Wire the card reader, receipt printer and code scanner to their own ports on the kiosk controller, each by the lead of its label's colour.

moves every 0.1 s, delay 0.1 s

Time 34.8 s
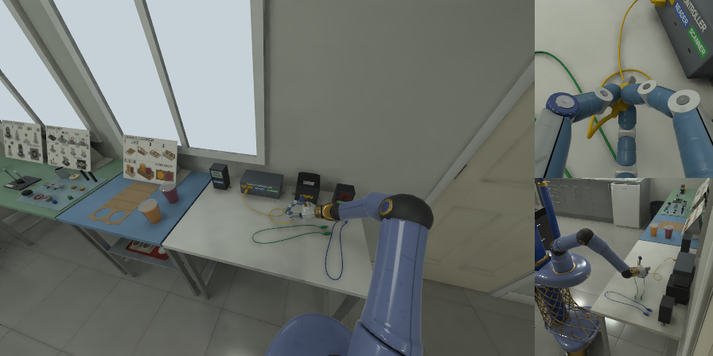C538 R528671399426550545562528573007t500489647i509501642m490510645e578580317

R510502506492515509500
R510502507492515510500e511504496
R510502507493514510500e512506497
R511503507493514510500e510506497
R510503507493514510500e509506498
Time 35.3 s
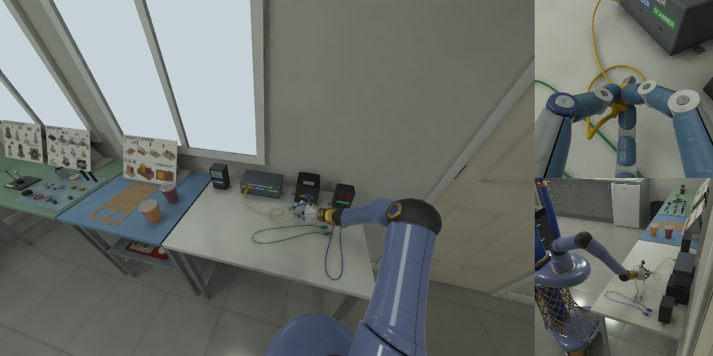C538 R533673403431545557572549549007t500489647i509501642m490510645e583582315

R511503507493514511500
R511503507494513511500
R511503507494514512500
R511503507495514512500
R511504507495513512500
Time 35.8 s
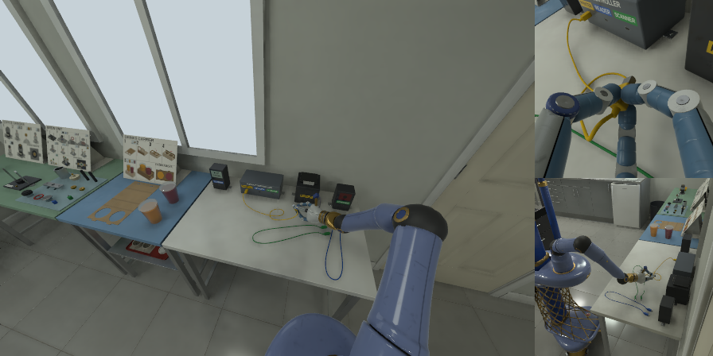C538 R539674407439539569569569523007t500489647i509501642m490510645e588586314

R511504508495513512500
R511504509496513513500
R511505509496513513500
R512505509497513513500
R512505509497513514500
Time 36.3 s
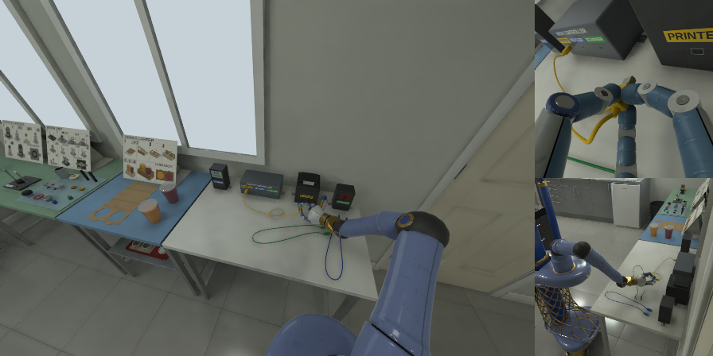C538 R545677412448532579553585501007t500489647i509501642m490510645e592592314

R512506511498512514500
R513508512498512514500e510522500
R514509513498512514500e514527497
R513510514499511513500e515532496
R511511515500508509500e512533497
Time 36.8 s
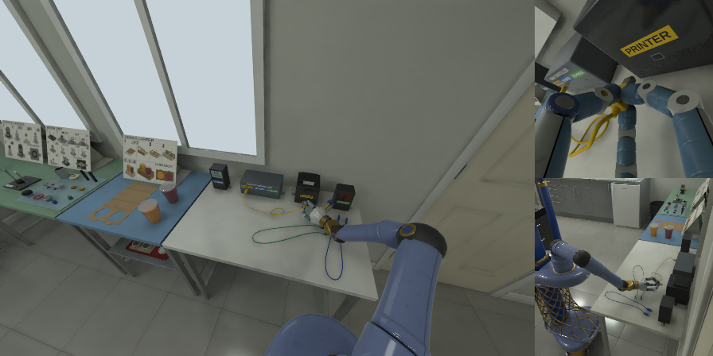C538 R552681419459524588528595488007t500489647i509501642m490510645e598603314

R507510513500504505500e509529497
R504506507e505517498
hold
hold
hold
R499502502503504495500
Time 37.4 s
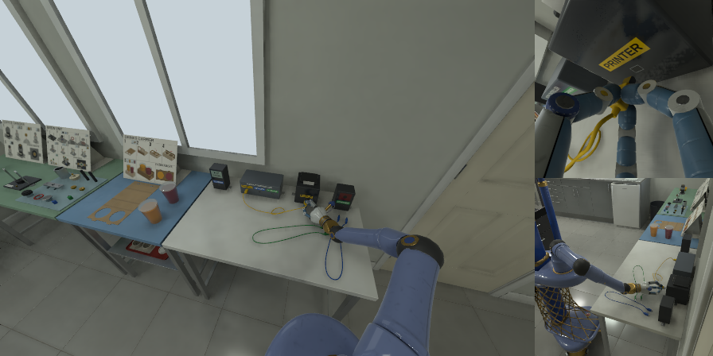C538 R555684424463521590521597486007t500489647i509501642m490510645e602614313

R499504503506507490500
R499504504505507490500
R501503504503505493500
R501501502501503497500
hold
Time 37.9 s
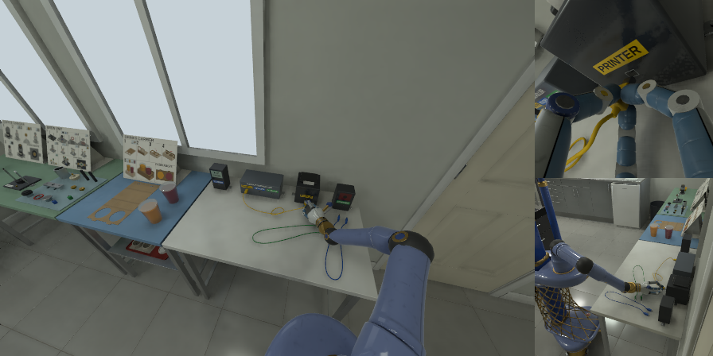C538 R555685425472519594532594491007t500489647i509501642m490510645e598614316

hold
hold
R499499502500499500500
R499499503
R499499503
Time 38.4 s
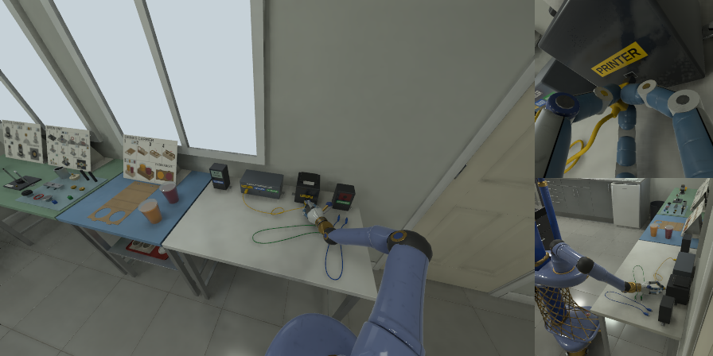C538 R555685426473519594532594491007t500489647i509501642m490510645e597614317

R500499503
R501499503
R501500503
R501500504
R501500505
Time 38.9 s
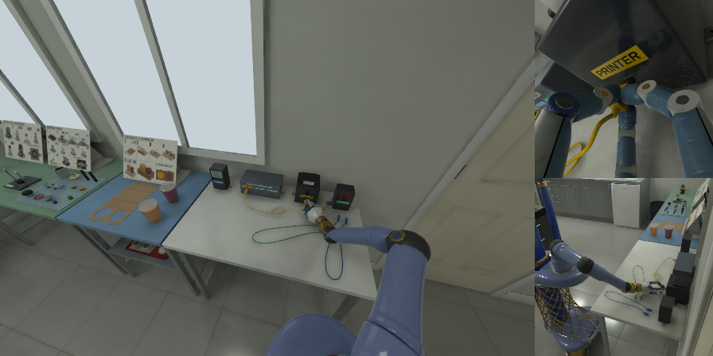C538 R555685427473519594533594491006t500489647i508500641m490510644e597615317

R501500505500500500500
hold
hold
R499500502
R499500499
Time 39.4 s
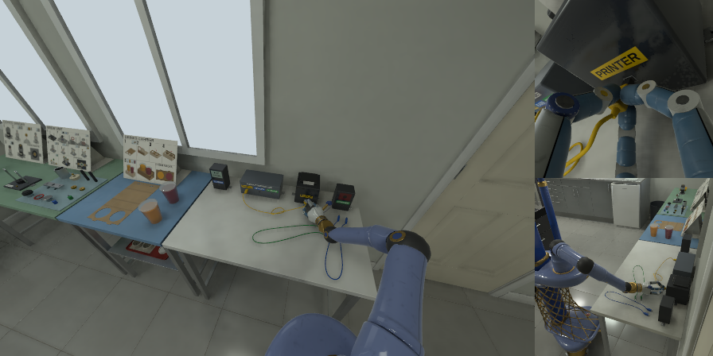C538 R555685427472519594533594491006t500489647i508500641m490510644e597615317

R499500497
R499500496
R499499497
hold
hold
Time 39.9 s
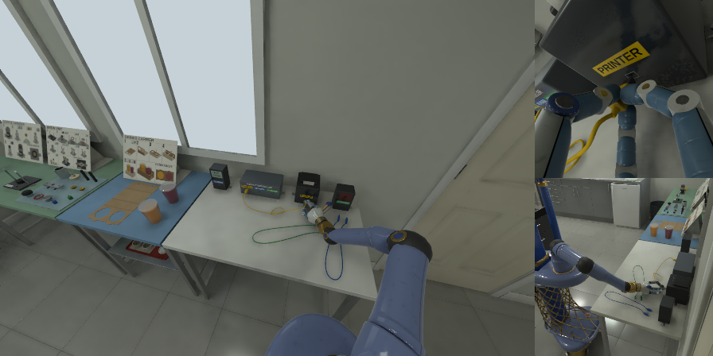C538 R554685426473519594533594491006t500489647i508500641m490510644e597614317

hold
R501500500500502501500
R501499501499503503500
R501499502
R501499503500501501500
R501500503
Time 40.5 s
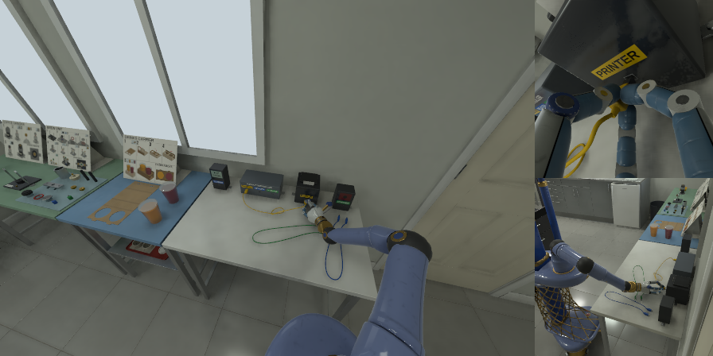C538 R555685427475519595530595489006t500489647i508500641m490510644e597615317

R501500503
R501500503
R500500504
hold
hold
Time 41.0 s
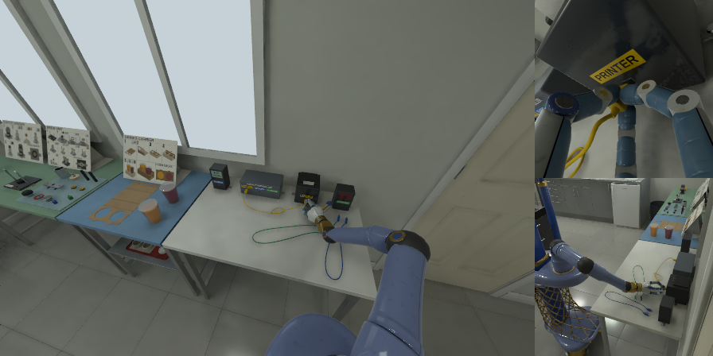C538 R555685428475518595529595489006t500489647i508500641m490509644e597615317

R500502504501500503500
R500504505501500506500
R500505506501500507500i502508503
R500505507501500505500i502514505
R500504507501500503500i503520506
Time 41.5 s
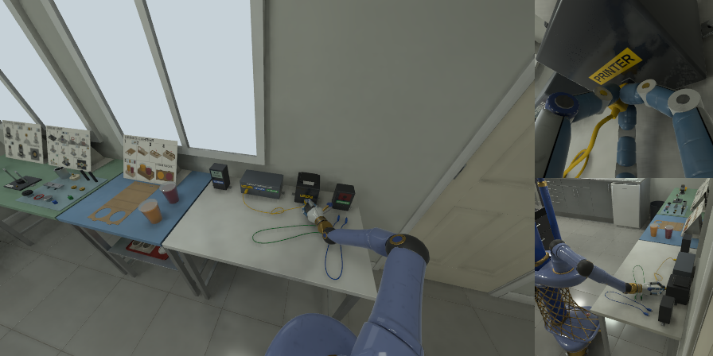C538 R555686429473515595522597491008t500489646i510505643m492511644e598620317

R501503506i501518504m511483490
R502502505i500507502
Ri499493498
hold
hold
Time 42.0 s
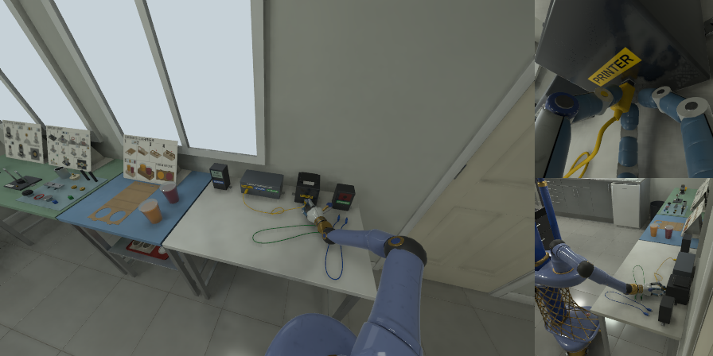C538 R555686429473514595521598492013t500490646i510515646m492512644e598621317

R502502505
R503503506
R504503508
R504503509
hold
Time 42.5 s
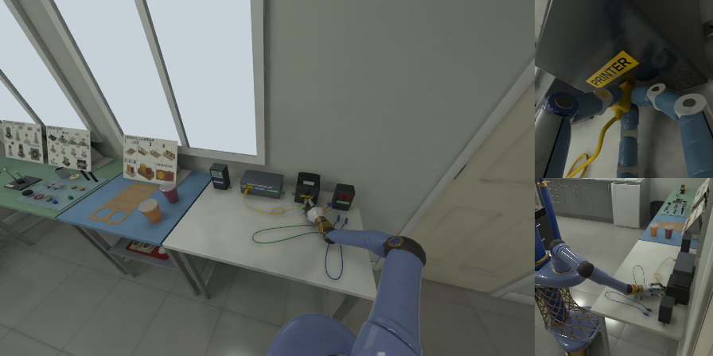C538 R556686431473514595521598492010t500490646i510511645m492512644e598622317

R502502506
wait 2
R501502503
R501502500
R501502498
R501502497
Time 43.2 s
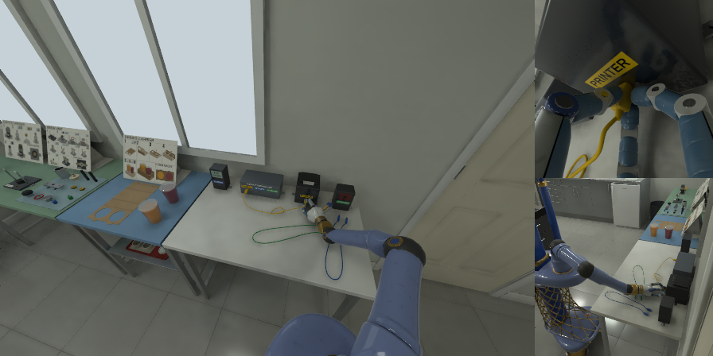C538 R556686430473513595521598492010t500490646i510511645m492512644e598622317

hold
hold
R501501499497500500500t500512494i499496499m510490493
R501501500496500500500t500504498i500499500m503495498
R501501500495500499500t500499500i501501500m499500500
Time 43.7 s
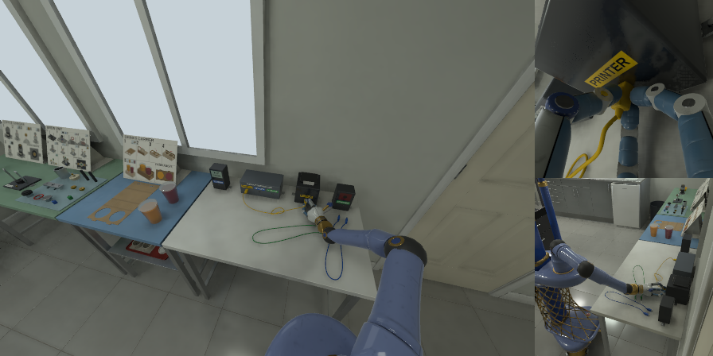C538 R556686430473515595521597490010t500489646i510509644m492512644e598621317

R501501500495500499500t500498500
R500501499495500499500t500498500i502503501m498500500
R499500498496500499500t500498499i503502500m498501499
R499499498496500499500t500494499i506503500m494502500
R500499497496500499500t500492499i506501501m492500501
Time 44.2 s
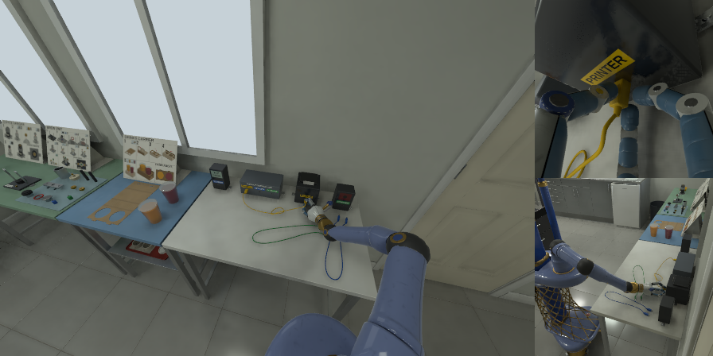C538 R556687429474523594522596483017t500485647i512512645m490513644e597617317

R501499495496500499500t500494500i505499502m493499502
R501498493496500499500m496497502
R503497489496500499500m498498501
R506495485496500499500i501499500
R509493481496500499500e505477491
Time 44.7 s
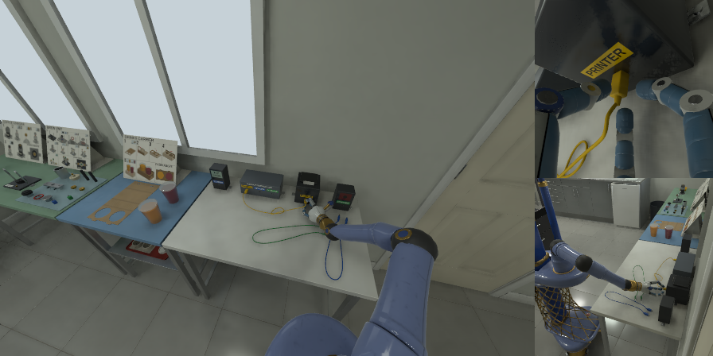C538 R557686424475531592524594475027t500478646i518511646m482511646e599608315

R509491480497500499500
R506494487498500499500
hold
hold
hold
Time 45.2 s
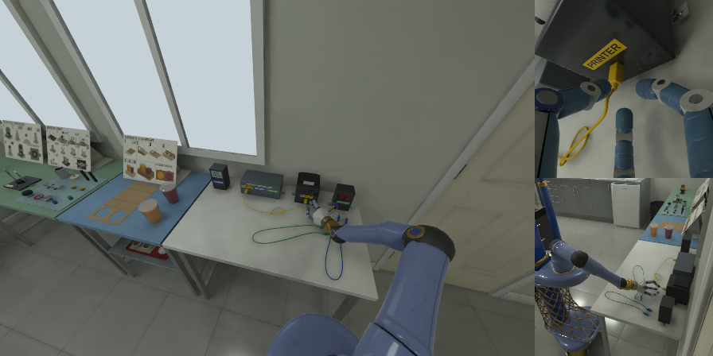C538 R560684418475534591525593472027t500478646i519511646m482511646e600602312

R503488498500501496500t500502500i498499500m502499500
R505478495500502492500t500503499i497498499m503498499
R506479493500502487500t500510496i487492494m513492494
R508485493500503483500t500501500i499499500m501499500
R509490493500503481500t500507498i491495496m509495496
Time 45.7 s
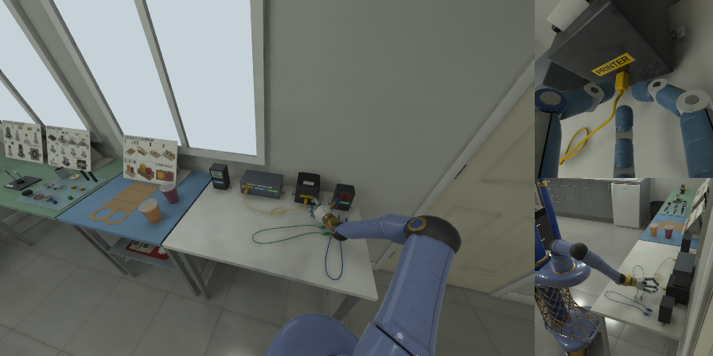C538 R562677416482537591538588472013t500484644i512507644m488507644e596593311

R509492492499503481500t500496502i506503503m494503503
R509494492498504481500t500497502
R508496493497504481500i506504503e467478507
R508497493496503480500e466480506
R508497492496503480500
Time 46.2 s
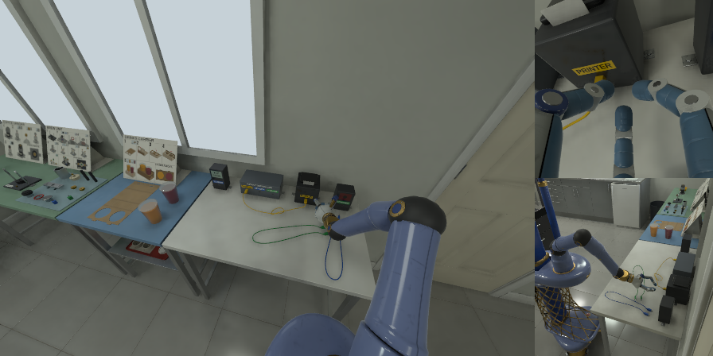C538 R568673412502542591566567467021t500481647i516509646m484509646e579577314

R508498492495503481500
R508499493494503481500
R508500492493503482500
R508501492492502482500
R509501493492502482500
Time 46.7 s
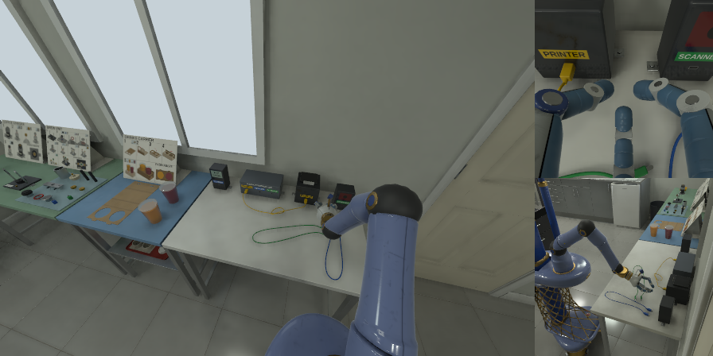C538 R573672408519546587582541460022t500481647i516510646m484509646e568572316

R509502493491502482500
R508502492490502483500
R508502492489501483500
R509503492488501483500e470499504
R510505492488501484500e470501504
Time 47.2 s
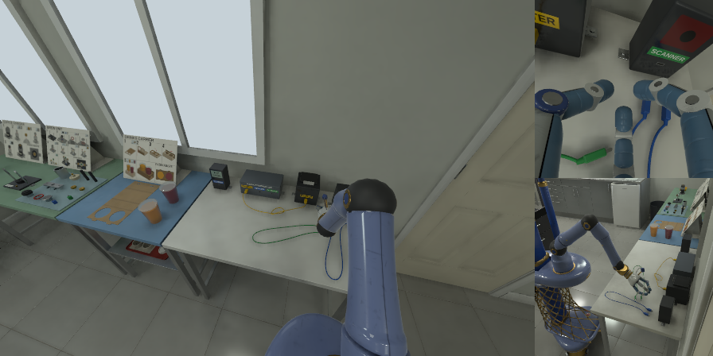C538 R578673403535552578589506455022t500481647i516510646m484509646e554569317

R509506492487501485500
R509507492487501485500
R509509492486500486500
R510512492486500487500
R509518492488500490500
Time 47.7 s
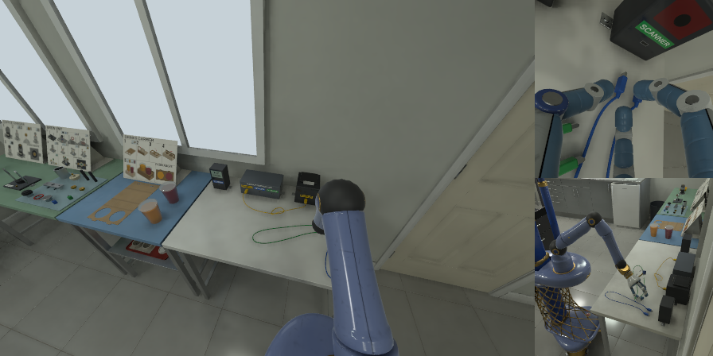C538 R584677399550557566587472458022t500481647i516510646m484509646e541571319

R507522493490500492500
R505515496
R502505498
hold
hold
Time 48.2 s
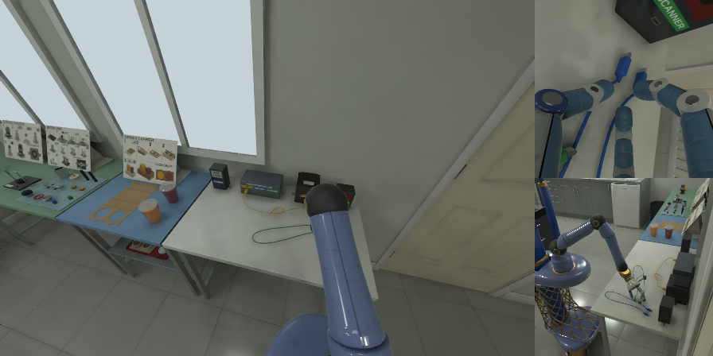C538 R587684396555559559583460462022t500481647i516510646m484509646e535577322

R508502509
R516504517499499500500
R518507519
R514508515500499500500
R510509511
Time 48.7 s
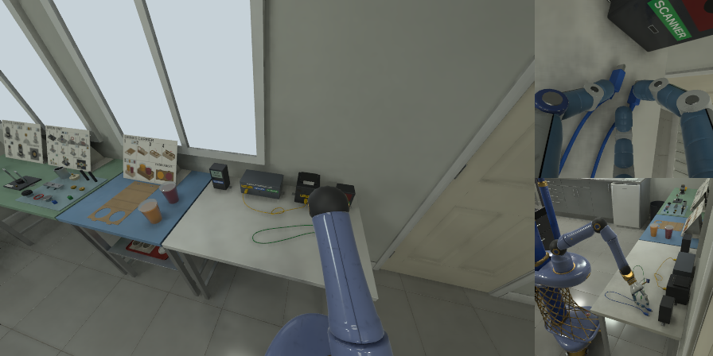C538 R593687404555559559584459463022t500481647i516510646m484509646e539583326

R507510508
R503510505
R502508502
R501504501
hold
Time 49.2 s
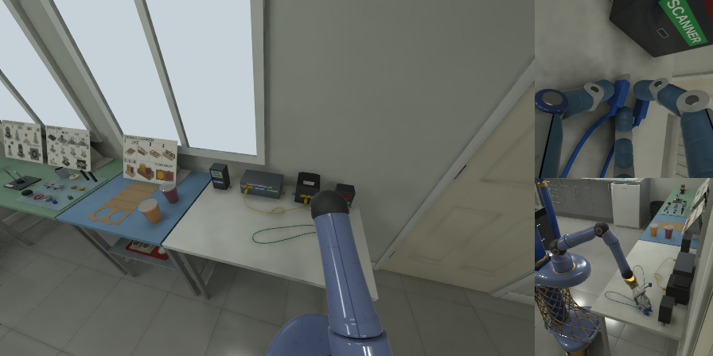C538 R595691406554559560584459463022t500481647i516510646m484509646e540587328

hold
hold
R500501500t500500501
R500502500t500505500i496498500m503498500
R501503501
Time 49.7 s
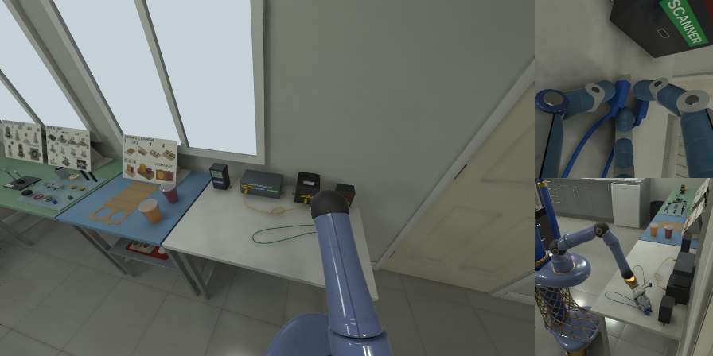C538 R595691406554559560584460463021t500482647i516510646m484509646e541588328

R501503501i496498500m504498500
Rt500504498i494496497m505496497
Rt500511494i485491491m514491491
Rt500517491i480488486m521487486
Rt500513493i486492491m516490490
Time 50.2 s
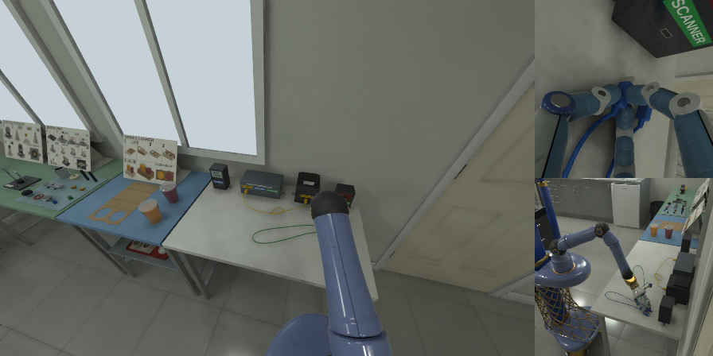C538 R595692407554559560584460463007t500489645i509505644m490508645e541588328

Rt500514493i484491490m517488489
Rt500506498i491495494m510492496
Rt500521489i503502500m517487487
Ri505503499
Rt500520489i506503500
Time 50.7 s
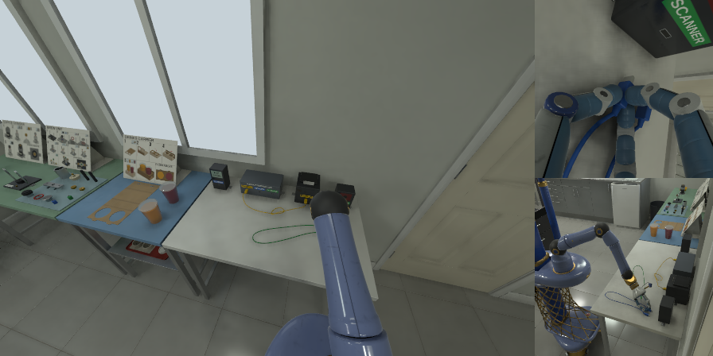C538 R595692407554559560584460464006t500491645i509506644m491509645e541588328

Rt500516491i505501500m515483487
Ri502499500
R500500500i498498500m512481488
hold
hold
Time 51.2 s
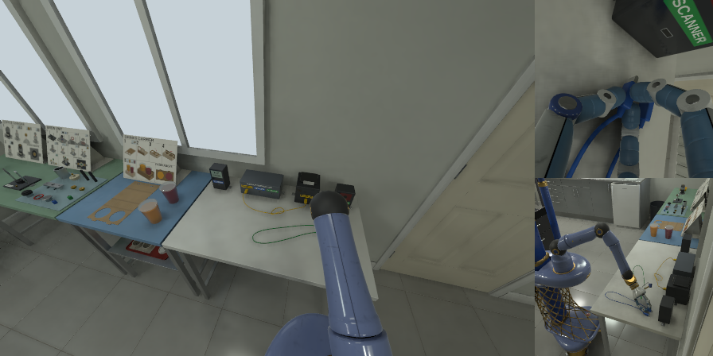C538 R595692407554559560584460464008t500493645i514507644m493512644e541588328

hold
R498492500i494498500
R496485501i491498499
R489480502501500501500i489497498
R481479504503500503500i488496496
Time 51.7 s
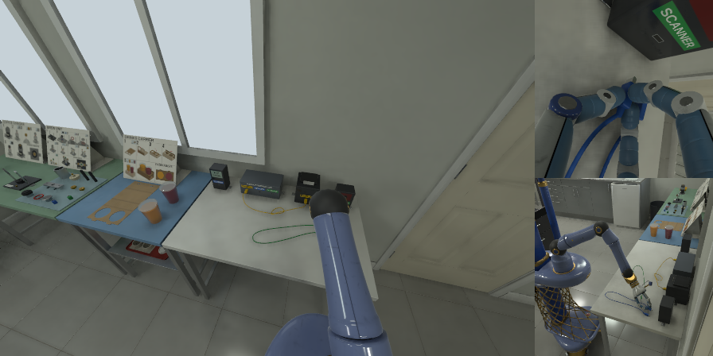C538 R594688407554559560584460464007t500493645i511507645m492511644e540586328

R470479506506500506500i488496494
R461481508509500509500i489495492m515483487
R456484509511499512500
R455488509512499513500
R457492510512499514500
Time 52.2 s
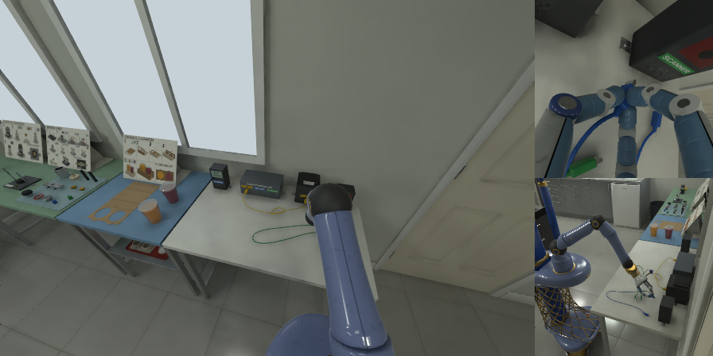C538 R572678411543557570589482459005t500492645i508507644m491510645e537576322

R458494510512499515500
R460495509512499516500
R461496509511498515500
R462497509510498515500
R462499509509498516500
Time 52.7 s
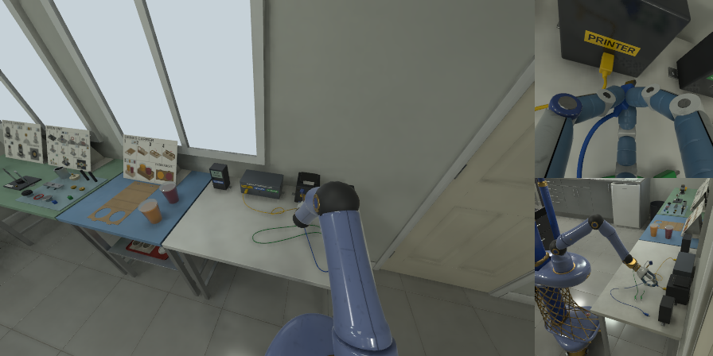C538 R552675416529552580591512460005t500492645i507507644m490510645e540575321

R463499509509497517500
R464500509509497517500
R465501509508497517500
R465501509507497517500
R466501509507496518500
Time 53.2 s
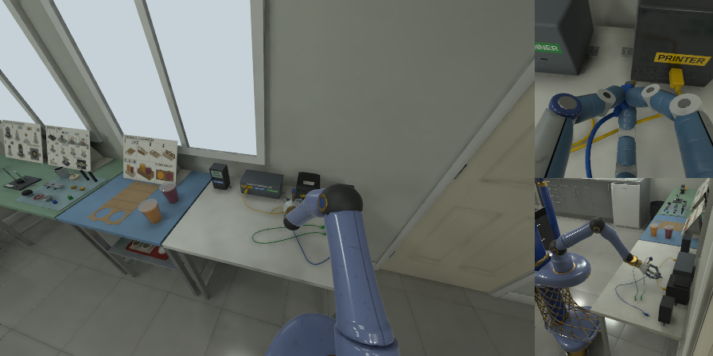C538 R531675420510546588583545467005t500492645i507507643m490510645e544578324

R467502509506496518500
R468502510505496517500e508517508
R468503509505495517500e508520509
R469504509505495518500e510522509
R470505510504495518500
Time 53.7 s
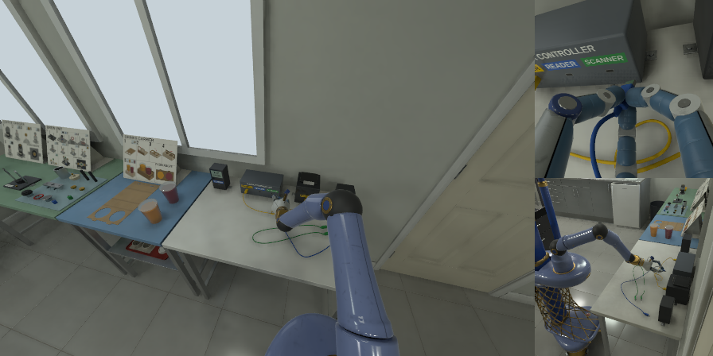C538 R513676425491537592565572477005t500492645i507507643m490510645e548587328

R470505511503495518500
R470506511502494518500
R471507512502494518500
R471508513502494518500
R473510514501494516500
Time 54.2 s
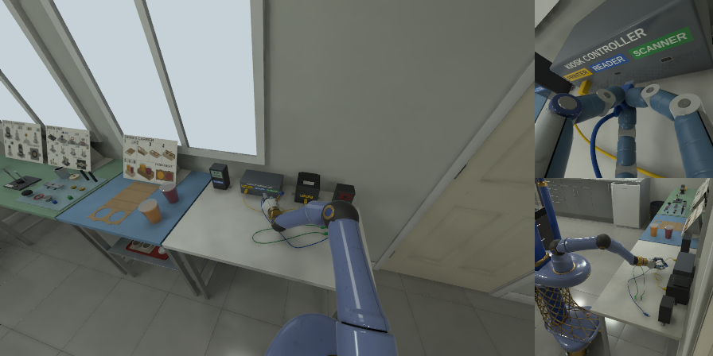C538 R494679432470526592536592485005t500492646i507507643m490510645e553605333

R478511514500494514500
R485511513500496509500
R492511511501498505500
R496507506
hold
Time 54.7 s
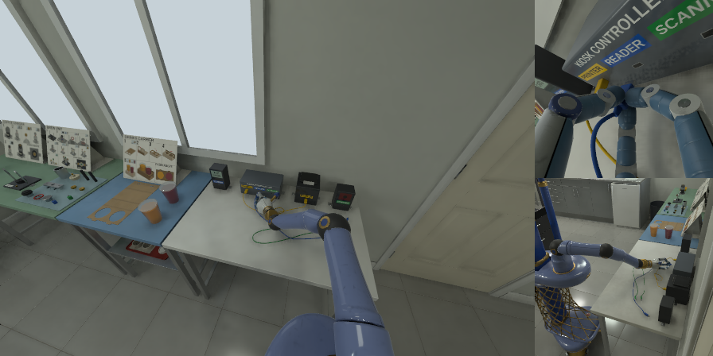C538 R486684438462521590523596487005t500492646i507506643m490510645e553618335

hold
hold
R500501502502502494500
R500501504505504489500
R500501506505505487500
R501502506504505488500
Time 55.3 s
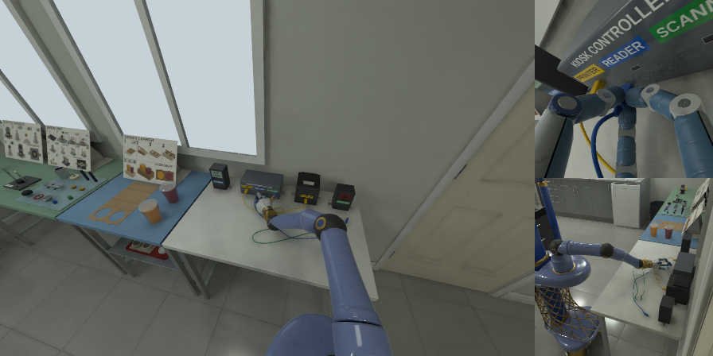C538 R486684439465520591530595490005t500492646i507506643m490510645e549619335

R500501505503504492500
R500500504502503496500
R501500503501501498500
R500500501500500499500
hold
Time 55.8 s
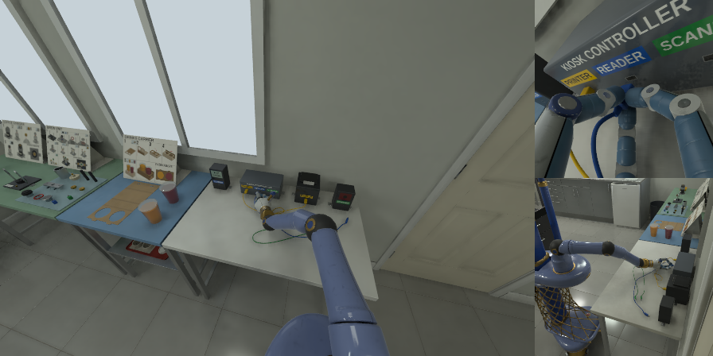C538 R486685442473519594542591493005t500492646i507506643m490510645e543619335

hold
R500499500500501500500
R500499501
R500499502
R501500503
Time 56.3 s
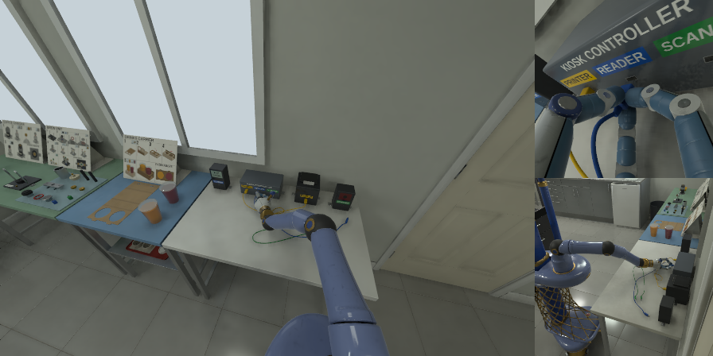C538 R486684442474520594542590493005t500492646i507506643m490510645e542619335

R501500503
R501499503
R501499504
R501500504
R501500503
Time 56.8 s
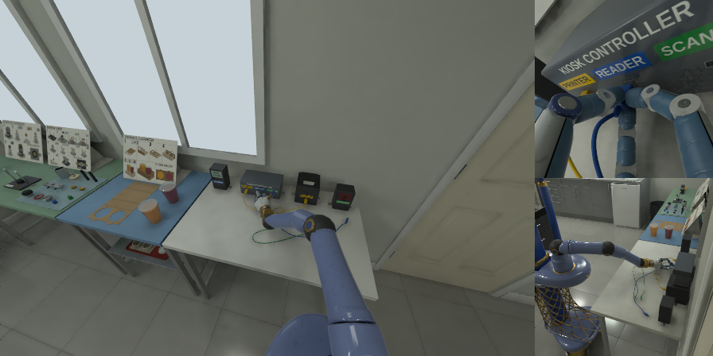C538 R487684444474520594542590493005t500492646i507507643m490510645e542620335

hold
hold
R501501504501500503500
R501502505502500505500
R501502505502500505500i505499502
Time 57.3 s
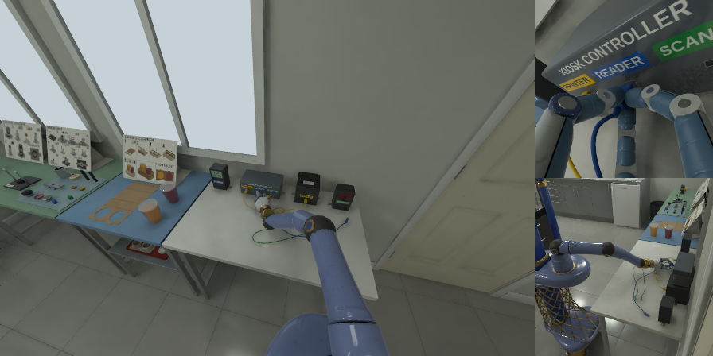C538 R487685444473518595539592494005t500492645i507506643m490509644e542621336

R501503506501501504500i508499503
R501502507501501503500i510499503
R502501507i509499503
R503500507i501500500m514482488
R503500508i496501499
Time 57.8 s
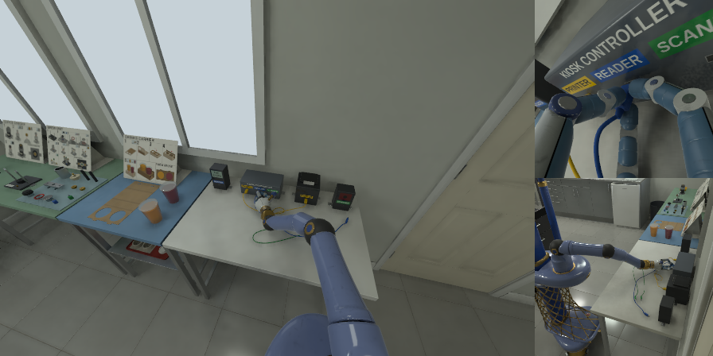C538 R486685445472515595535594495010t500493645i517505646m492511644e543625336

R503500509
R503501508
hold
hold
R502500504
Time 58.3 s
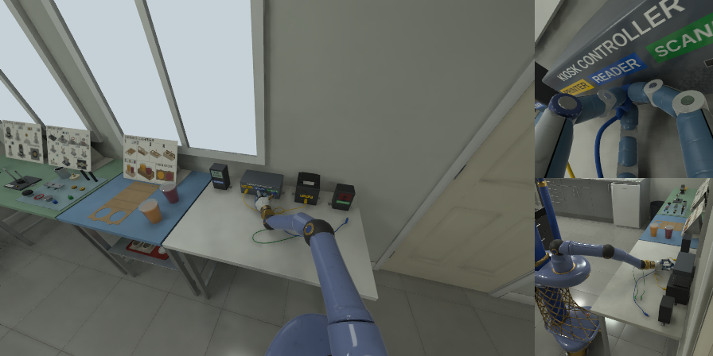C538 R487685446472515595535594495007t500493645i512506645m491512644e543626336

R502500501
R502500500
R501500499
R501500499e499496499
Re497497500
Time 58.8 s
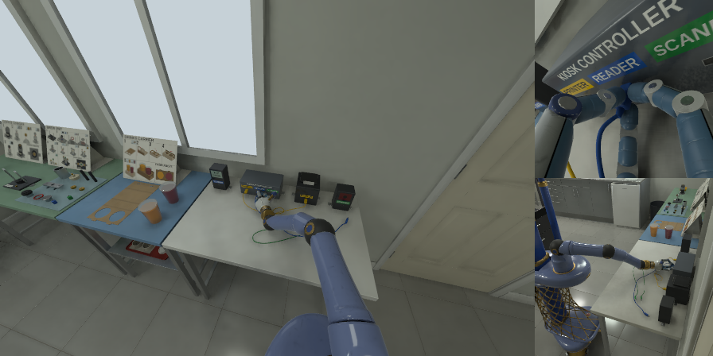C538 R487685445473515595535594495007t500493645i512506645m491511644e543625335

hold
hold
R501500500498500499500t500497500i503502502m495499503
R501499500496500499500t500484502i505504502m491500503
R501499500495500499500t500482502m489500503
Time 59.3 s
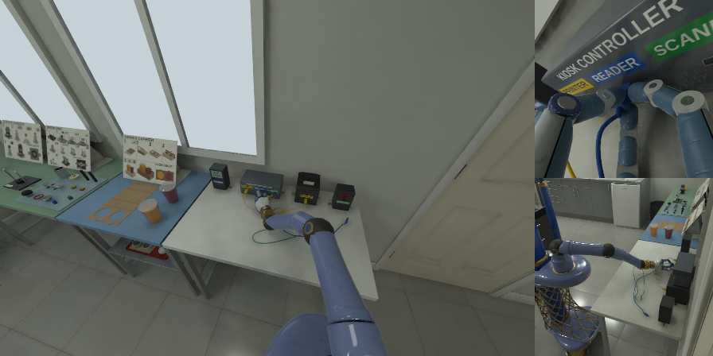C538 R487685445473517595535593494010t500491645i513507645m490512645e542624335

R500498500496500499500m490499502
R500499500496500499500t500498500m495499500
R500499499496500499500t500503499m500499499
R500499498496500499500t500504500m503499499
R500499497496500499500
